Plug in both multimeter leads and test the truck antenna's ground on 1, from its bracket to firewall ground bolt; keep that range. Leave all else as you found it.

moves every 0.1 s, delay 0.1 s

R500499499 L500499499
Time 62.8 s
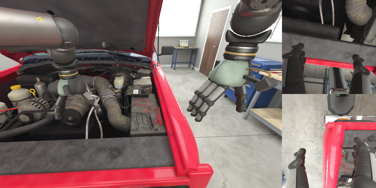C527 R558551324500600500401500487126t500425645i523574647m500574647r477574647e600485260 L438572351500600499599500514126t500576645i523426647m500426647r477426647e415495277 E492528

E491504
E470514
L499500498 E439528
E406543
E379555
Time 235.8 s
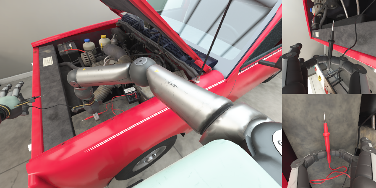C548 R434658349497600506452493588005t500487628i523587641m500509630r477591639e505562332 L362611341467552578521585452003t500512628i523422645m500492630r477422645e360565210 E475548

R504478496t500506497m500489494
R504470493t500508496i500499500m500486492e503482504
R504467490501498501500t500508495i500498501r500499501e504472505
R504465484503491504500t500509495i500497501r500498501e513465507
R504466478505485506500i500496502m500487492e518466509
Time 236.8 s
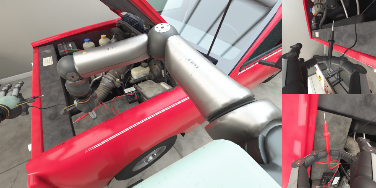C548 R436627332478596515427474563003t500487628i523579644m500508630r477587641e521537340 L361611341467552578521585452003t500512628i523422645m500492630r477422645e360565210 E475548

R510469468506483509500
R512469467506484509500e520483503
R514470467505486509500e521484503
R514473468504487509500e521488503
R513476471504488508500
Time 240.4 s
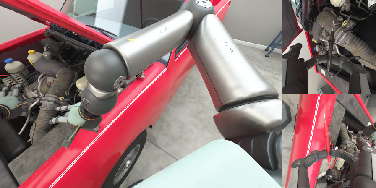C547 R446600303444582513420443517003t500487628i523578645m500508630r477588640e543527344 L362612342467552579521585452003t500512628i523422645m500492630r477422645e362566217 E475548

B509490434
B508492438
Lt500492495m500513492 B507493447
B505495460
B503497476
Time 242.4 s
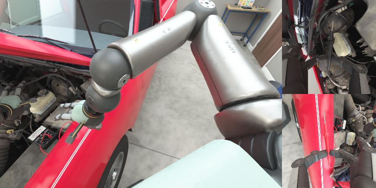C548 R448600308443581516422441521003t500487628i523578645m500508630r477588640e545529344 L363612344467551580516586452003t500512628i523422645m500491632r477423645e361568214 E475548

R520503537502511504500 L517503521502507507500
R522503540502513504500 L518504523502508508500t500493496m500514490
R523503541502514504500e535510502 L519505524502508509500
R523504542502513504500e535511500 L519504525502508509500
R521504543502513504500e533512499 L519505526502508509500
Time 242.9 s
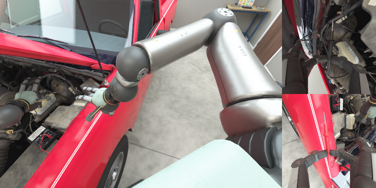C548 R459602330443575532434434536003t500487628i523578645m500508630r477588640e563534345 L372615357472544585497588453003t500512628i523422645m500492631r477423645e362573224 E475548

R519503543502513504500 L519505526502508508500
R517503544505512502500 L518507526502508507500
R515504545508511499500 L517507526502507507500e509507527
R512504545509510498500 L516508526502506507500e510506527
R510504545509509497500 L515508525502506506500
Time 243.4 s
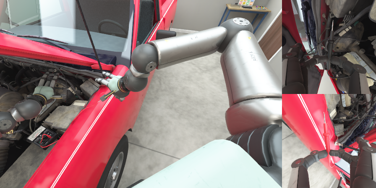C548 R467605352448571548444429543003t500487628i523578645m500508630r477588640e571538344 L380618370478538590479588457003t500512628i523422645m500492631r477423645e365576234 E475548

R510504545509509497500 L515508523501506506500
R509504543509509497500e496504501 L513507521501505505500
R509504540508508498500e495503502 L512505519501504504500
R507502536508507498500 L511504516501504504500
R507502530506507498500 L509503512501503504500
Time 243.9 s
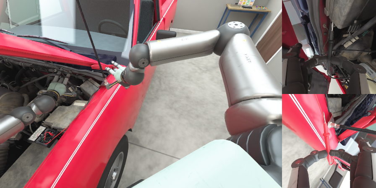C548 R472608377461564567447426541003t500487628i523578645m500508630r477588640e571541345 L388623383484534592467586462003t500512628i523422645m500492631r477423645e371580245 E475548

R505502525505506499500 L507503509501502503500
R503502516504505499500 L504501505
R502504508501506500500 L502500501500501500500
R500505506500507500500
R499506507500508500500
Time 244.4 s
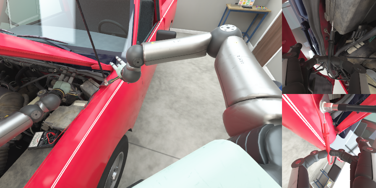C548 R474610389471560575450424541003t500487628i523578645m500508630r477588640e567543346 L391625388486533593462585464003t500512628i523422645m500492631r477423645e374581250 E475548

R499506508500509500500
R499507508500510500500
R498507508500509500500
R496505508500507500500
R496503506500505500500e482500500 Lm500515489
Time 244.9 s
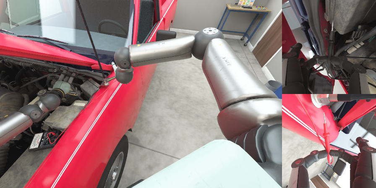C548 R473614395485560579458424550003t500487628i523578645m500508630r477588640e553546347 L391625388486533593462585464003t500512628i523422645m500492631r477423645e374581250 E475548

R497503504501504500500
R499501502
R500500500500501500500 L501498499
hold
hold
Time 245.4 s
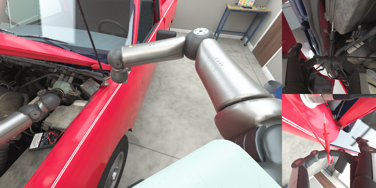C548 R472615397489559580460424551003t500487628i523578645m500508630r477588640e549546347 L391624388486533593462585464003t500512628i523422645m500492631r477423645e374581250 E475548

R501499499501500499500 L501499501500498500500
R499498498502500499500 L501500502499496499500
R498499498503500498500 L502501503499494498500
R497499498504500497500 L501501504499493498500
R497499498505501497500 L501502506498492497500
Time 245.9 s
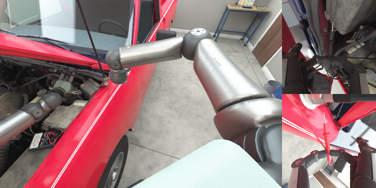C548 R471615397490557582458423549003t500487628i523578645m500508630r477588640e546546347 L391625390481534592466586461003t500512628i523422645m500492631r477423645e376582253 E475548

R497499497505501497500 L501502507498491497500e512502517
R497499496505501497500 L502502507498490497500e513502518
R496499497505501497500e479498497 L502502506498490497500
R496499497505501497500e480494495 L502502506498490497500
R497498497504501497500e482493495 L501502507498490497500
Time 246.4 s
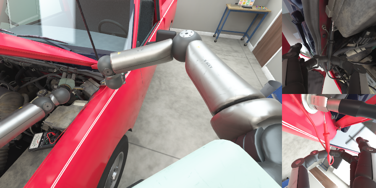C548 R469615396494551586455422543003t500487628i523578645m500508630r477588640e538546346 L390627393469539587477586454003t500512628i523422645m500492631r477423645e380583259 E475548

R498498497504501497500e484494495 L501501507498490497500
R498498498503500498500e484490495 L502502507498491497500
R499499498502500499500e487492496 L502501507498491497500
R500499498502500499500e490497497 L502503506497490497500
Re493497498 L501500507498490497500
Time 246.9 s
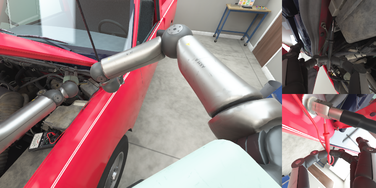C548 R467614396497545589452421538003t500487628i523578645m500508630r477588640e529541343 L390628398455545577493584447003t500512628i523422645m500492631r477423645e391586269 E475548

L501502506498492498500
L501501505499493498500
L502500504499493498500
L502500503499494498500
L501500502499495499500
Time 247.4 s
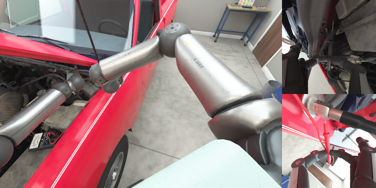C548 R467614396497544590452421537003t500487628i523578645m500508630r477588640e528541343 L390630401446549569505583444003t500512628i523422645m500492631r477423645e399587275 E475548

hold
hold
hold
L500498499
hold
hold
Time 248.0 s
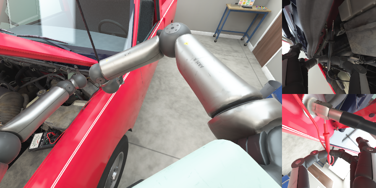C548 R467614396497544590452421537003t500487628i523578645m500508630r477588640e528541343 L390630402444550566507582444003t500512628i523422645m500492631r477423645e401587276 E475548

hold
L500499498
R500499498 L500499497
hold
hold
hold
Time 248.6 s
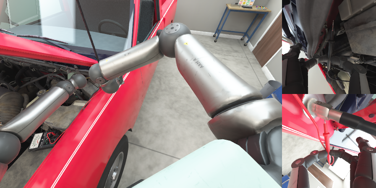C548 R467614396497544590452421537003t500487628i523578645m500508630r477588640e528541343 L390630402444550566507582444003t500512628i523422645m500492631r477423645e401587276 E475548

R500500498 L499498499501500500500
R500501498 L497498500502500500500
R500501498 L496498500502500501500
R499501498 L495498500503500502500
R499502497 L494497501504499502500
R500503497 L493497501504499502500
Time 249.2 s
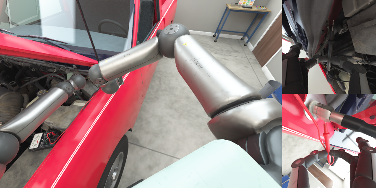C548 R466615395497544590452421537003t500487628i523578645m500508630r477588640e527542342 L387630402443546568506585447003t500512628i523422645m500492631r477423645e400587276 E475548

R501503498 L494497501504500502500t500493497m500515489
R501502499 L493498501504500503500
R501502498 L494498502504500502500
R501502498e500506501 L496498503503499501500
R501501498e499505501 L497499505
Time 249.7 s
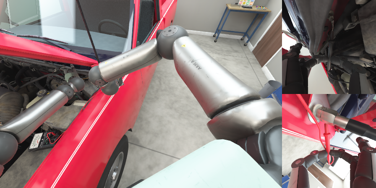C548 R466617395497544590452421537003t500487628i523578645m500508630r477588640e527543343 L383629404441539571503588453003t500512629i523422645m500492630r477423645e400586276 E475548

R501500499e499504501 L500501505
L500502503
L500503501
L500503500
L500503499
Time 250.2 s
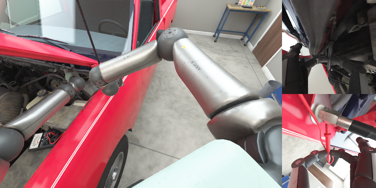C548 R466618395497544590452421537003t500487628i523578645m500508630r477588640e527544343 L383630407441539571503589454003t500512629i523422645m500492630r477423645e403586278 E475548

L501501499
hold
hold
hold
hold
